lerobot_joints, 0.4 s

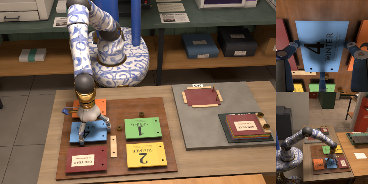R joints 35 39 27 97 -23 50 -144, 533 -131 38, 0 -1 -100, -83 56 0, 123, tips 0 -70 148, 58 36 147, -60 37 145. Torso joints 573. Base. Camera 1400 -70 995, -74 12 -66, 16 99 0
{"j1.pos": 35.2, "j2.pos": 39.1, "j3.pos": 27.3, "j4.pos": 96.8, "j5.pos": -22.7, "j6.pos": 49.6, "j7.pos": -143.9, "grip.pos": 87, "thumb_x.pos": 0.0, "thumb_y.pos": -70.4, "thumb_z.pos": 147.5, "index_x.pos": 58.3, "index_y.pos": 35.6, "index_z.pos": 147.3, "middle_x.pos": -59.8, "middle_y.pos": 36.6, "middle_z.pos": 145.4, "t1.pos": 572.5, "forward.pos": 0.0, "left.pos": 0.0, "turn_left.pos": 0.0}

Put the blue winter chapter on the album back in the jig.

{"j1.pos": 34.8, "j2.pos": 33.4, "j3.pos": 29.5, "j4.pos": 98.7, "j5.pos": -20.3, "j6.pos": 53.0, "j7.pos": -142.8, "grip.pos": 76, "thumb_x.pos": 0.0, "thumb_y.pos": -60.4, "thumb_z.pos": 148.8, "index_x.pos": 49.4, "index_y.pos": 27.7, "index_z.pos": 148.4, "middle_x.pos": -55.8, "middle_y.pos": 27.2, "middle_z.pos": 148.9, "t1.pos": 572.5, "forward.pos": -0.1, "left.pos": -0.1, "turn_left.pos": 0.0}
